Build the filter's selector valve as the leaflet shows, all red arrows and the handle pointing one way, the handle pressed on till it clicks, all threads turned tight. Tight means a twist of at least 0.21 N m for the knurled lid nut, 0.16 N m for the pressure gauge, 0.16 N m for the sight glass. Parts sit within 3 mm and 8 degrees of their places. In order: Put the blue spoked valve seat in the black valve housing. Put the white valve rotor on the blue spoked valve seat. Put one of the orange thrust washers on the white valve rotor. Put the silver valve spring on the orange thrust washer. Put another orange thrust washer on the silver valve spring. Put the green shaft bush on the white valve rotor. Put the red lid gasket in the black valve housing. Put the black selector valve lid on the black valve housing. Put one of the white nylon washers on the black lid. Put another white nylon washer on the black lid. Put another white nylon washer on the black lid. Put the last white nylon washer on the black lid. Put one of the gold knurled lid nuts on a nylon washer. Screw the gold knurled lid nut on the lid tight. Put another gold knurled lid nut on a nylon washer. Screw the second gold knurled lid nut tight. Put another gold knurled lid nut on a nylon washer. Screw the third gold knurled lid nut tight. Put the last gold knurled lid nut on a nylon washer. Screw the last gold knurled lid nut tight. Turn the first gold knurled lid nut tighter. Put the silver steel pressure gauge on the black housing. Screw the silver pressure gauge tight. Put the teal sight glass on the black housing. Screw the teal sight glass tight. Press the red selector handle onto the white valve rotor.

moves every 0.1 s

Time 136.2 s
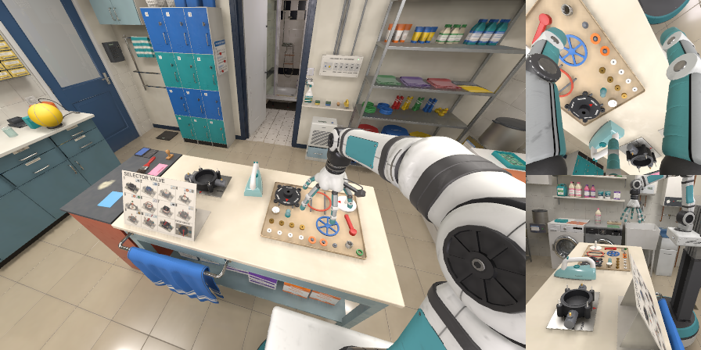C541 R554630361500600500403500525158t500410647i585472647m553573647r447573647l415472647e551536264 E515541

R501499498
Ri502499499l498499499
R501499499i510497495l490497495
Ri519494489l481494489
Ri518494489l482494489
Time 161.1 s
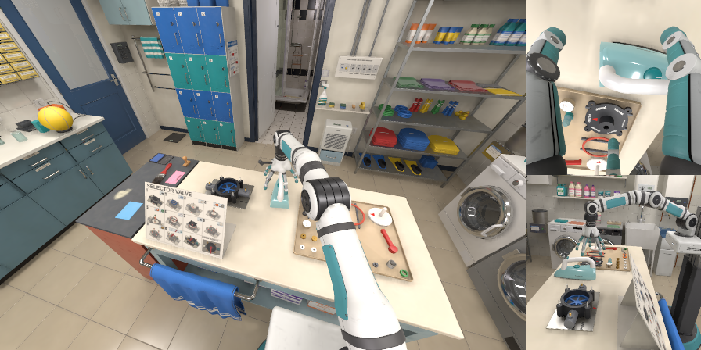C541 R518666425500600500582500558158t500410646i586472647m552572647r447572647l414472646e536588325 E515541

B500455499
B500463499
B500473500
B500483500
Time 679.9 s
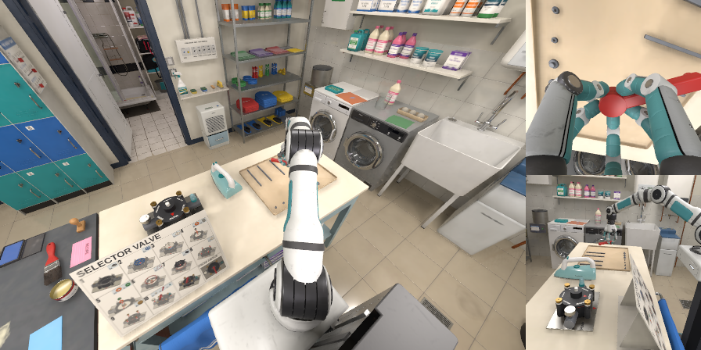C545 R531676452500600501501499600027t500478644i520492644m511518644r488517644l479493644e526579357 E467544

R465489483499482500500t499516491
R465490484499482500500t499516491
R464492484500482500500
R465494483500482500500
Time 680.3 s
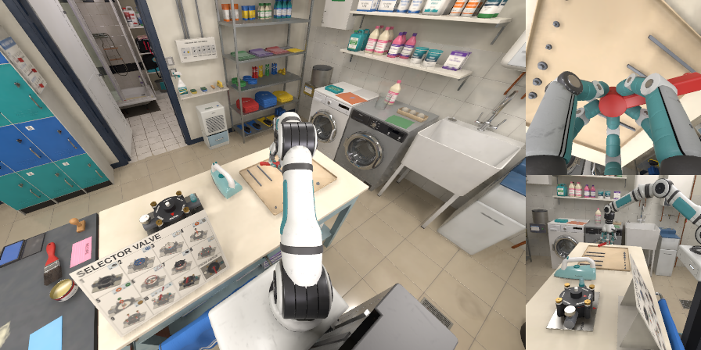C545 R516672446500600500474500597027t500478644i520492644m511518644r487517644l479493644e519571352 E467544

R465494483500482500500
R464494483499482500500
R464494484499482500500
R464495484500482500500
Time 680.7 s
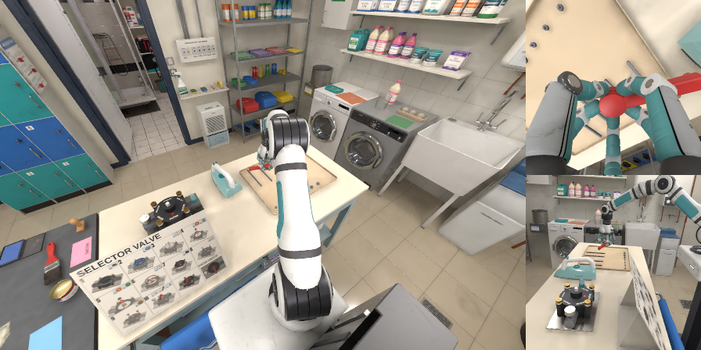C545 R501670439501600500449501586027t500478644i520492644m511518644r487517644l479493644e513565348 E467544

R465495483500482500500t499517490i480517485m496477488l523508486
R465494483500482500500
R465494484499482500500
R464495484499482499500
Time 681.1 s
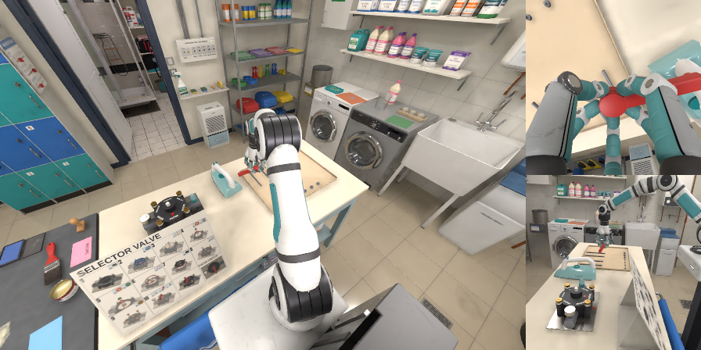C545 R485669432502600500428501569027t500478644i520492644m511518644r487517644l479493644e506561343 E467544

R464496484500482499500
R465496483500482500500t499517491m497476488
R465496483499482500500
R465496484499482500500
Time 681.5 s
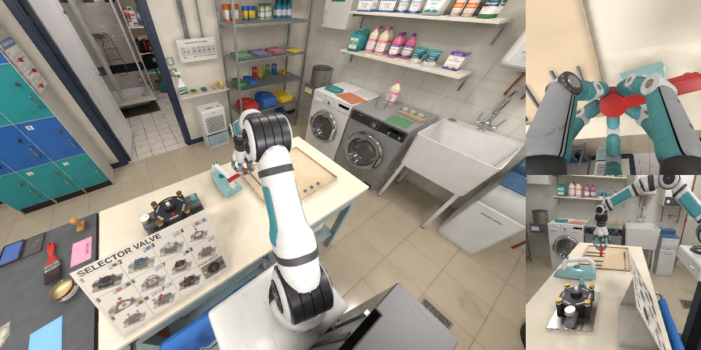C545 R472667426503600500413502550027t500478644i520492644m511518644r488517644l479493644e500559339 E467544

R465497484499482500500
R465496484500482500500
R465497483500482500500t499517490
R465497483499482500500
